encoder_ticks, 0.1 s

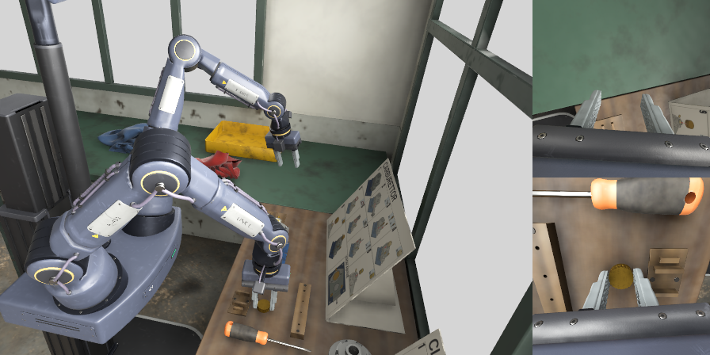R joints -20 49 -1 96 -26 44 -55, 469 -52 17, 0 0 -100, -100 -9 0, 32. L joints 47 14 26 100 143 -47 -108, 445 453 158, 25 16 -95, 94 -26 20, 54. Torso joints 455. Base. Camera 564 -691 757, -14 85 -50, 98 20 5
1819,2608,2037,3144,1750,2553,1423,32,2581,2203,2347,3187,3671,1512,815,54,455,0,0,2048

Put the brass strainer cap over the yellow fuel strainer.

1819,2605,2038,3144,1751,2557,1422,0,2581,2202,2347,3187,3671,1512,815,54,455,0,0,2048
